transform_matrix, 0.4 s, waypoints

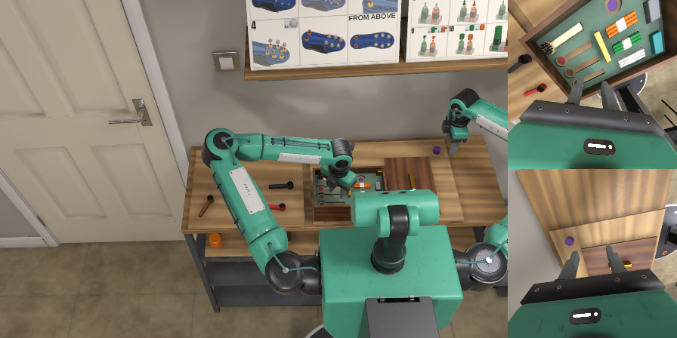R 633 -332 156, 0 0 -100, -100 2 0, 53. L 464 75 143, 0 0 -100, -64 -77 0, 34. Base. Camera -534 214 1637, 59 8 -80, 1 -100 -9
right matrix: -0.019 -1.000 -0.004 0.633 -1.000 0.019 0.002 -0.332 -0.002 0.004 -1.000 0.156; gripper: 0.053
left matrix: 0.767 -0.641 0.002 0.464 -0.641 -0.767 0.002 0.075 0.001 -0.003 -1.000 0.143; gripper: 0.034
base: 0.000 0.000 0.000

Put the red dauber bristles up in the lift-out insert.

right matrix: -0.019 -1.000 -0.003 0.633 -1.000 0.019 0.001 -0.331 -0.001 0.003 -1.000 0.156
left matrix: 0.985 -0.175 0.001 0.470 -0.175 -0.985 0.002 0.128 0.001 -0.002 -1.000 0.142
